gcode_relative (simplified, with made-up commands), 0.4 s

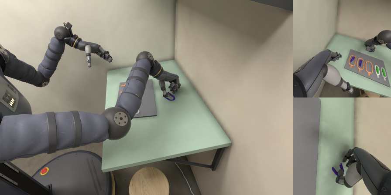R 679 -89 11, -3 -57 -82, 95 25 -21, 15, tips 17 26 106, 17 68 108, 7 44 74, -10 41 64, -22 39 59. L 457 231 143, 3 -69 -72, -99 -14 9, 96, tips 15 12 123, 21 -106 124, 4 -106 125, -13 -107 122, -28 -104 102. Base. Camera 324 -533 491, 34 69 -65, 86 -51 -10

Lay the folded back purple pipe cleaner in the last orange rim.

T1 G91 G1 X0.5 Y-2.1 Z11.8 A0.5 B-2.3 C3.5 S23.3
T1 M100 (thumb) -0.8 -6.1 0.7
T1 M100 (index) -0.5 6.3 0.2
T1 M100 (ring) 0.0 -1.0 1.1
